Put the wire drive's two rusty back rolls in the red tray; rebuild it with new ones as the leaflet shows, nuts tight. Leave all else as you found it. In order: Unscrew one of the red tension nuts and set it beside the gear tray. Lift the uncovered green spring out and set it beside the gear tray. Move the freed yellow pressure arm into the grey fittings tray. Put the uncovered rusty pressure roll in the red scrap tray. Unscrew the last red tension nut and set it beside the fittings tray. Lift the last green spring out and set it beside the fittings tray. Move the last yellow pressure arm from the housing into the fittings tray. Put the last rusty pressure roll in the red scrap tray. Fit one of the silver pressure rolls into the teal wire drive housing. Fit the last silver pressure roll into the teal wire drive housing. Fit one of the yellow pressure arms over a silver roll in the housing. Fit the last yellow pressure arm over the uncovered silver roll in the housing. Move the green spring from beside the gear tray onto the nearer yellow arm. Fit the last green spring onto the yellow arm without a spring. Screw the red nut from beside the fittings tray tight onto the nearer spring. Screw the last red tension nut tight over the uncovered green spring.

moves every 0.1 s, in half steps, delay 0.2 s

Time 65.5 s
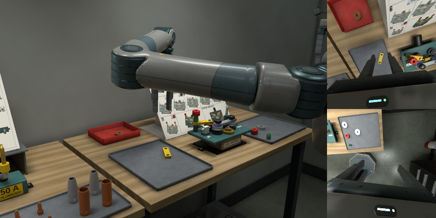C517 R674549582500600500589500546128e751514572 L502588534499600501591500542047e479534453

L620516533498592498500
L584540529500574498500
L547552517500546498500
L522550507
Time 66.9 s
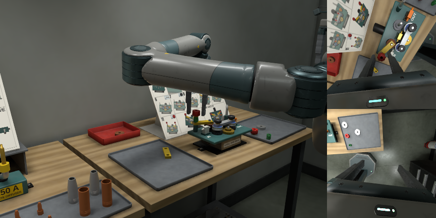C517 R674549583500600500589500546128e751514572 L532594540500600500593500464047e484536470

L500498500500500500490
L500498500500494500490
L500498500500456500490
L500498500500412500500e502494504
L500498500500378500500
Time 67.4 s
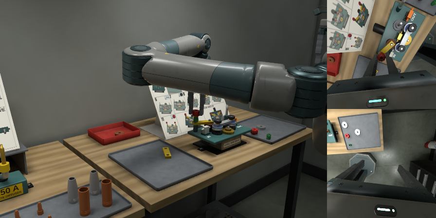C517 R674549582500600500589500546128e751514572 L532594540500600500594500465030e484536470

L500498500500364500500e502488502
L500498498500360500500
L500498498500358500500
L500498498500358500500e502484500
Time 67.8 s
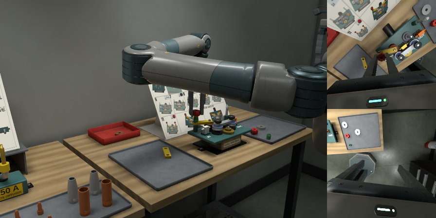C517 R674549582500600500589500546128e751514572 L532594540500600500598500520030e484535470

L500498498500358500500
L498498498498358500500
L498498498498358500500
L498498498498358500500
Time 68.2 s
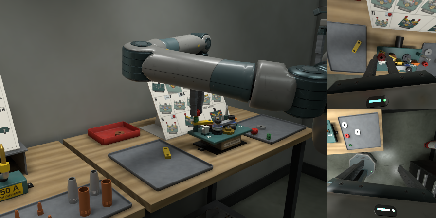C517 R674549583500600500589500546128e751514572 L532594540500600500553500585030e484533470

L498498498498358500500e502486502
L498498498498358500500
L498498498498358500500
L500500498498358500500
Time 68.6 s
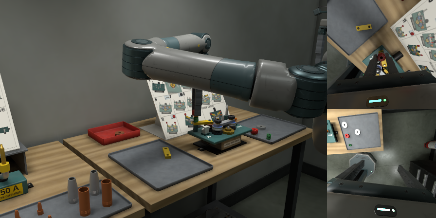C517 R674549583500600500589500546128e751514572 L532594540500600500476500597030e484531469

L500500498498358500500e502488502
L500500498498358500500
L500500498500358500500
L500500498500358500500e502486500
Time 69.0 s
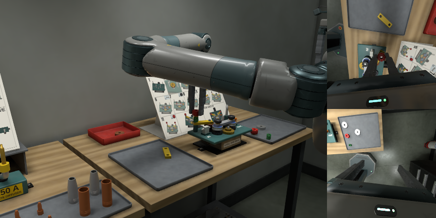C517 R674549583500600500589500546128e751514572 L532594540500600500413500550030e484529469

L500500498500360498500
L500500498500360498500
L500500498500358498500e502486498
L500500498500358498500
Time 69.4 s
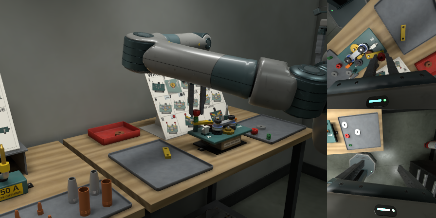C517 R674549583500600500589500546128e751514572 L532594540500600500404500472030e485527469

L500500498500358500500
L500500498500358500500
L500500498500358500500e504486502
L500500498500358500500
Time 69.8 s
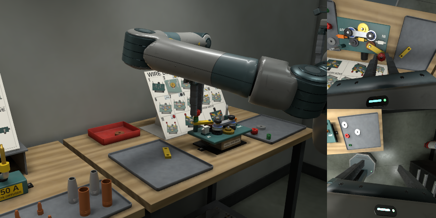C517 R674549582500600500589500546128e751514572 L531594540500600500453500411030e485524469

L500500498500364500500
L500500498500392500500
L500500498500426500514
L500500498500460500511
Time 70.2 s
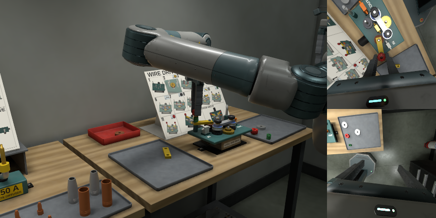C517 R674549583500600500589500546128e751514572 L531594540500600500531500405030e485522469

hold
hold
L502498498500506500500
L502498498500546500500e500500502
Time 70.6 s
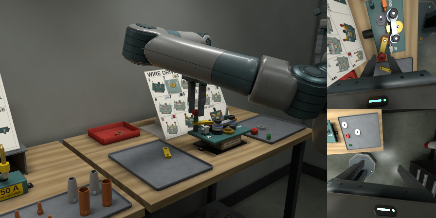C517 R674549583500600500589500546128e751514572 L531594540500600500560500420041e486521469

L500498498500592500500
L500498498502626500500
L500500498502640500500e496516500
L500500498500644500500
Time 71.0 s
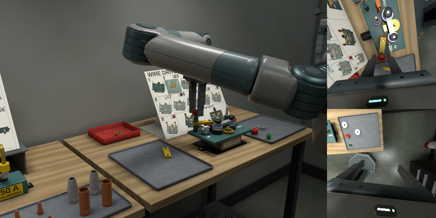C517 R674549583500600500589500546128e751514572 L532594540500600500542500409041e486522469

L500498498500646500500
L500498498500646500500
L500498498500648500500e498514504
L500498498500648500500
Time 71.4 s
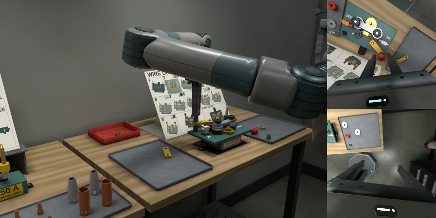C517 R674549583500600500589500546128e751514572 L531594540500600500464500407041e485524469

L502498498500648500500
L502500498500646498500
L500500498500646498500e498514502
L500498498502646498500
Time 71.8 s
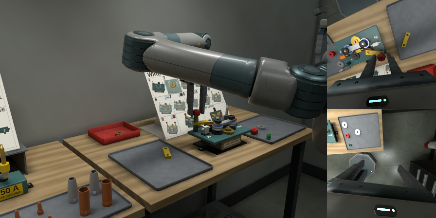C517 R674549583500600500589500546128e751514572 L532594540500600500407500464041e485527469

L500498498502646500500
L500498498502648500500
L500498498500648500500e500512506
L500498498500648500500
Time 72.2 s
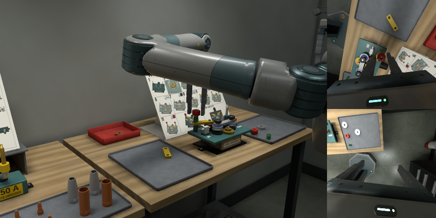C517 R674549583500600500589500546128e751514572 L532594540500600500411500545041e484529469

L502500498500646500500
L502500498500646500500e500512506
L500500496500646500500
L500498498500648500500
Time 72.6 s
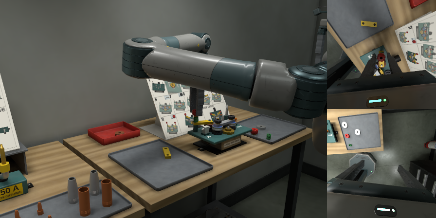C517 R674549583500600500589500546128e751514572 L532594540500600500474500596041e484531470

L500498496500648500500e500510504
L500498498500646500500
L500498498502646500500
L500498498500646500500
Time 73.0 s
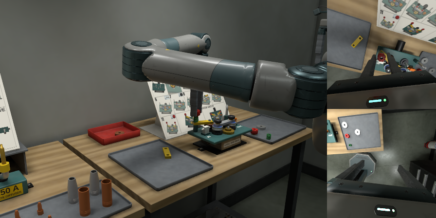C517 R674549583500600500589500546128e751514572 L532594540500600500554500584041e484533470

L500498498500648500500e500508504
L500498498500648500500
L500498498500640500500
L500500498500600500500
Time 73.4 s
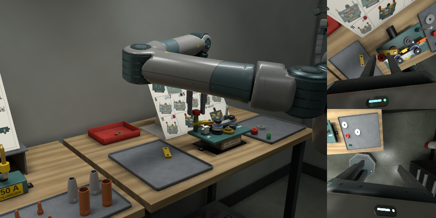C517 R674549583500600500589500546128e751514572 L532594540500600500599500517041e484535470

L500500498500556500500
hold
hold
L502498498
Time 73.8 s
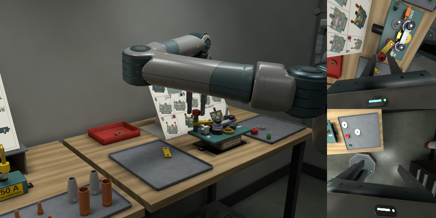C517 R674549583500600500589500546128e751514572 L531594540500600499590500456041e484536471

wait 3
L502498498
hold
hold
L500498498502500500460
hold
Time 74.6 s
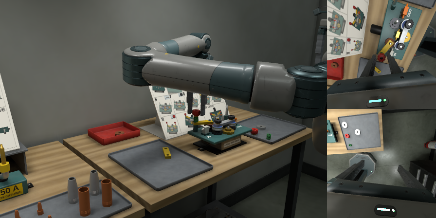C517 R674549583500600500589500546128e751514572 L532594540500600499588500453041e484537471

hold
hold
L500498498500476500500
L500498498500432500500e502494504
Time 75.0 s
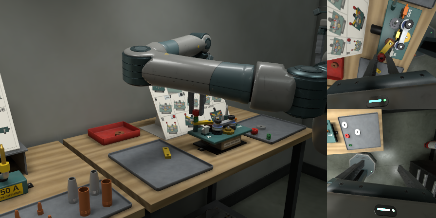C517 R674549583500600500589500546128e751514572 L532594540500600500588500453030e484537471

L502498498500392500500
L502498498500368500500
L502498498500360500500e502488502
L502498498500356500500
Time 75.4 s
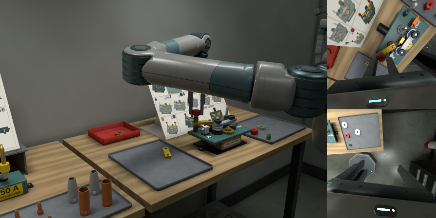C517 R674549583500600500589500546128e751514572 L532594540500600500600500490030e484536471

L502498498500356500500
L502500498500356500500e502490502
L502500498500356500500
L502500498500356500500
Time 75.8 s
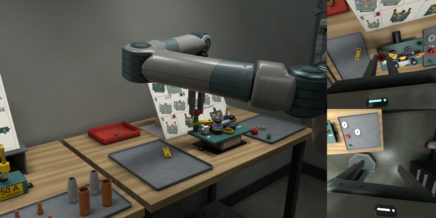C517 R673549583500600500589500546128e751514572 L532594540500600500575500566030e484534470

L502500498498354500500e502486502
L504500498498354500500
L504500498498356500500
L504500500500356500500
